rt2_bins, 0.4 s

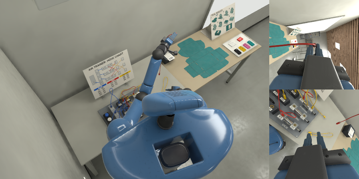R 432 -283 219, 60 30 -74, 79 -37 49, 22. L 647 -350 629, 60 -80 2, -27 -19 94, 12. Base. Camera -262 286 1586, 49 -20 -85, -32 -95 4

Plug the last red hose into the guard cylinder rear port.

0 128 128 128 128 128 128 196 136 111 93 151 121 133 254 128 128 128
